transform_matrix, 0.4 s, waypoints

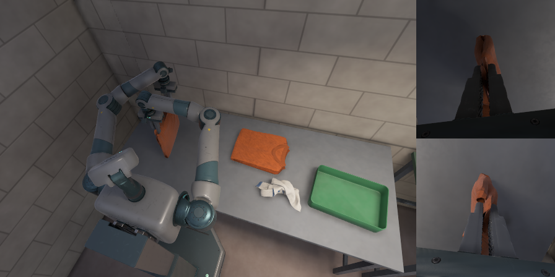R 491 213 341, 0 5 -100, -10 99 5, 9. L 717 235 343, -1 5 -100, 11 -99 -5, 9. Base. Camera -121 -421 1342, 52 26 -81, 32 -94 -10
right matrix: -0.995 -0.100 -0.002 0.491 -0.100 0.994 0.049 0.213 -0.003 0.049 -0.999 0.341; gripper: 0.009
left matrix: 0.994 0.107 -0.009 0.717 0.108 -0.993 0.053 0.235 -0.003 -0.054 -0.999 0.343; gripper: 0.009
base: 0.000 0.000 0.000

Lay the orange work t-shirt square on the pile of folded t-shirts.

right matrix: -0.996 -0.094 -0.004 0.491 -0.094 0.994 0.056 0.211 -0.002 0.056 -0.998 0.341; gripper: 0.002
left matrix: 0.994 0.109 0.000 0.718 0.109 -0.993 0.053 0.233 0.006 -0.052 -0.999 0.343; gripper: 0.007
base: 0.017 -0.049 -0.013
